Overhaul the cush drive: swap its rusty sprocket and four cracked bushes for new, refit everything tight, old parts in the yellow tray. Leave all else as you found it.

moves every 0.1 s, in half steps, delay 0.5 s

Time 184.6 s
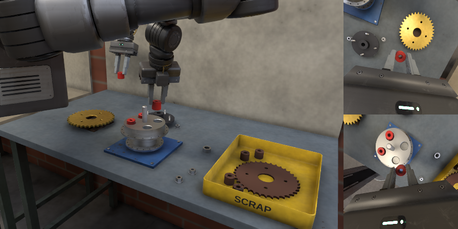C522 R488574454489595529595501532027e534495386 L449572537487594468407500537028e399486566

R500508500
hold
R500500500
hold
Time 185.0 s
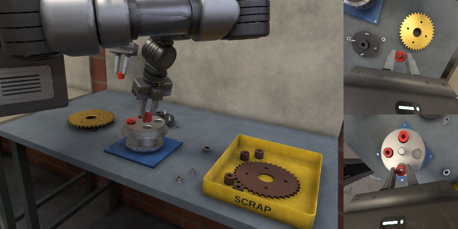C522 R483586457482594530587500550027e534506392 L449572537487594468407500537028e399486566

hold
hold
hold
hold
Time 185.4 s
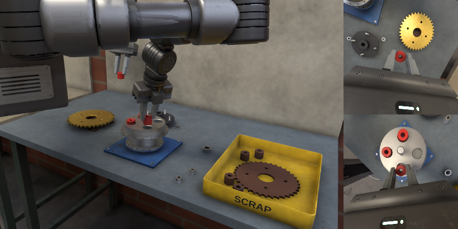C522 R483588457483594530587500550027e534508392 L449572537487594468407500537028e399486566

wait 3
R500504500
R497508501
R497510501
R500510500
R500510500
R500510500
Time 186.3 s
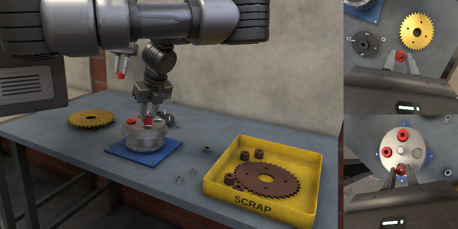C522 R483588457483594530587500550027e534508392 L449572537487594468407500537028e399486566

R500510500
R500512500
R500512500
R501510498
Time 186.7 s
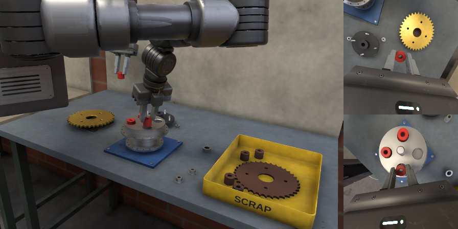C522 R483590457483594530587500550027e534510393 L449572537487594468407500537028e399486566

R501510498
R500510500500500500515
R500508500
hold
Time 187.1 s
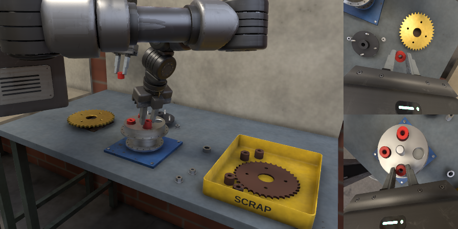C522 R483592457483594530587500550027e534512393 L449572537487594468407500537028e399486566

hold
hold
hold
R500468500 L528500456500512500500
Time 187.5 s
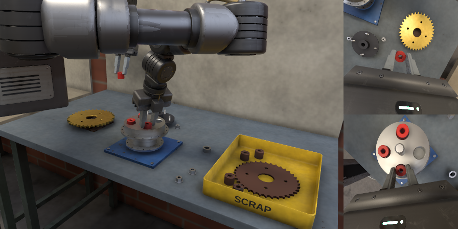C522 R483594457483594530587500550027e534514393 L449572537487594468407500537028e399486566

R502436496 L557500411503522499500
R513412486 L571500387503528499500
R527410468e506422452 L571500387501528498500e607492445
R551440444e512448413 L571500389501528498500e608490434
R571476424e514484379 L568500390501528498500e608494423
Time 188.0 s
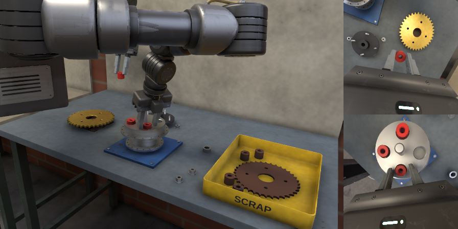C522 R483595457483594530587500550042e534514393 L449572537487594468407500537028e399486566

R583502410e509510364 L568500390500528500500e602498416
R585506406e501512365 L571500389500528500500e598498406
R584508408e492512370 L573500390500528500500e595500393
R580506413 L566504394500528500500e585500387
